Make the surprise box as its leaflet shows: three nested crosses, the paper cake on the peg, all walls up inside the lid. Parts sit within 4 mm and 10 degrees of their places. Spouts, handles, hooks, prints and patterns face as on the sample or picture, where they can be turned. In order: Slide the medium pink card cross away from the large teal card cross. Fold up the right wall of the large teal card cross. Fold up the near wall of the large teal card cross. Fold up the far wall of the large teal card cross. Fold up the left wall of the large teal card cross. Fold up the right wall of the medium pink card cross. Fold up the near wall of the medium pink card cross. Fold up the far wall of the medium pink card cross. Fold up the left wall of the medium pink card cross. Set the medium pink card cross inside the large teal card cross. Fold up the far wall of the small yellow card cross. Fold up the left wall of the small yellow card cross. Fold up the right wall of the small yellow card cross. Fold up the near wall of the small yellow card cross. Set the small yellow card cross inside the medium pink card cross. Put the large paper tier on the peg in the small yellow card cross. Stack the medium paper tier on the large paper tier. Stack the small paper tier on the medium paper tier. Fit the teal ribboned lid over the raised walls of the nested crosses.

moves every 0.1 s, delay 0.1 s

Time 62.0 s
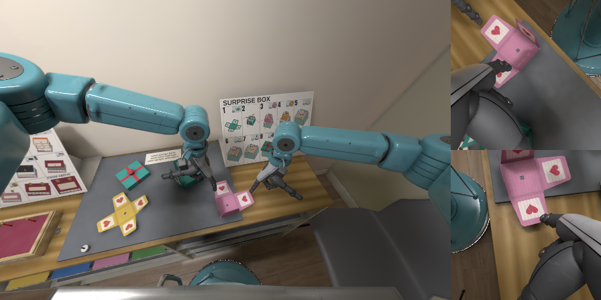C551 R542624301544572447437567540096t517469614i526643598m505541564e601559288 L468612308433572480429431491096t517531614i527357597m506460564e418532303 E500550

R514509496499507501500 L501510502
R510507497 L500507501
Ri500502498
Ri501502498
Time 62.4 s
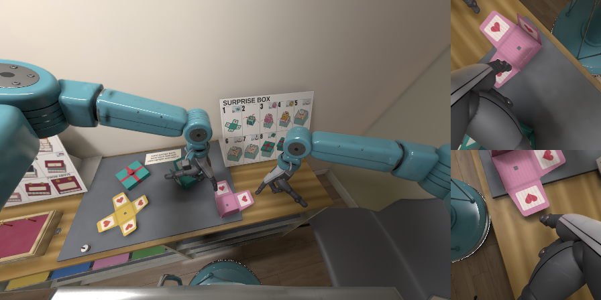C551 R546627298536572441442567546096t517469614i526641600m505541564e606560284 L468616309433571480429431491096t517531614i527357597m506460564e420535303 E500550

hold
Ri500501498
R500503501i500501498 L501506499
R500507501 L502517499
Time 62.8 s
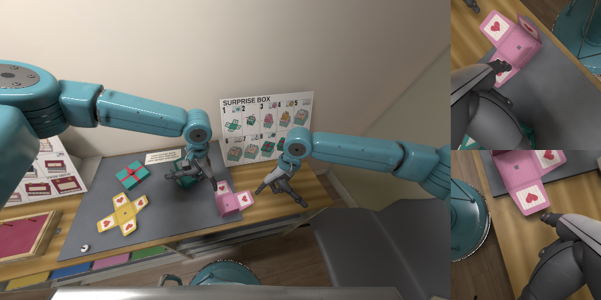C551 R546627298536572441442567546096t517469614i527643598m505541564e606560284 L468616309433572480429431491096t517531614i527357597m506460564e420535303 E500550

R500512500i500502498 L503527498
R499515500i500502498 L504534498
R497514499 L504533498e512518502
R495510498i500501498 L503528498
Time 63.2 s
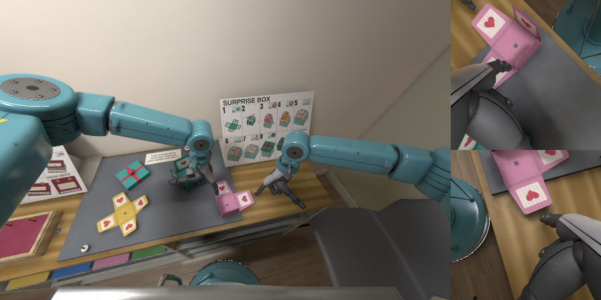C551 R546632298536572441442567546096t517469614i526643598m505541564e604563284 L469628308433571480429430492096t517531614i527357597m506460564e423543304 E500550

R493505497i500501498 L502518499
R491502497 L501509499500500500500
R491499498i500502498 Li499500501
R494497499i500502498 L499504499i498501501
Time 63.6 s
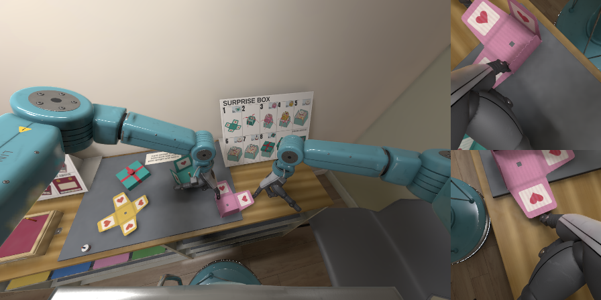C551 R543634298536572441442567546096t517469614i526642599m505541564e603564285 L470633308434573480427432491096t517531614i527358598m506460564e424546304 E500550

R495493499i501501499 Li498500500
R494491499i504501499 Li498497496
R492488498e497493505
R489485497
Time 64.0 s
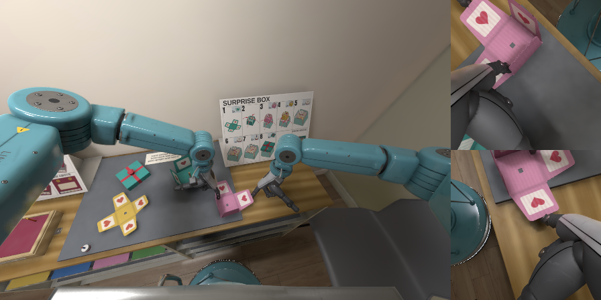C551 R541632297536572441442567546096t517469614i525642599m505541564e602564286 L471633308435573481427433491096t517531614i526359600m506460564e423546304 E500550

R485485496
R484487495
R483489495499500500500i501501499 Li499498498
R482492495i499501498 Li499499499
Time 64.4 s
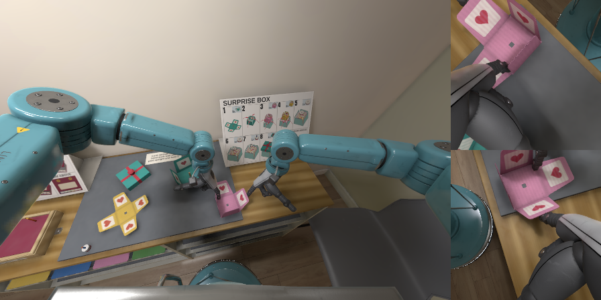C551 R536626295536572441442567546096t517469614i528643598m505541564e600562288 L470634308435573481427433491096t517531614i526358598m506460564e423546304 E500550

R482495495i498501498 Li499500500
R483497495i496502498 Li500500501
R484499495i497502498 Li500501501
R484502495i499502498 Li501500500
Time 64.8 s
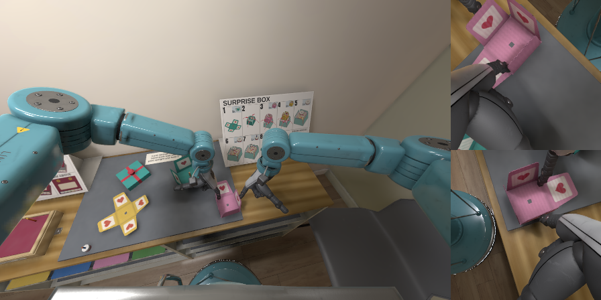C551 R528624293536572440442567546096t517469614i525642599m505541564e593562292 L471633308435573481427433491096t517531614i526358599m506460564e423546304 E500550

R485505496i502501499 Li501498497
R485508496i504501499 Li501497497
R486510496
R488512496i504501499
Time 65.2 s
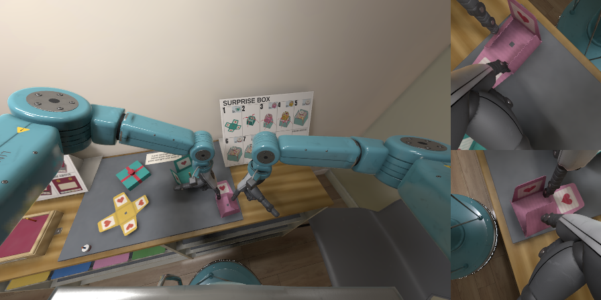C551 R522626291536572440442568546096t517469614i525643598m505541564e590564294 L470634308435573480427433491096t517531614i527358598m506460564e423546304 E500550

R492515497i503501499 Li500498497
R495517499 Li500499498
R498514500i499501498
R499507500i497501498 Li499498498
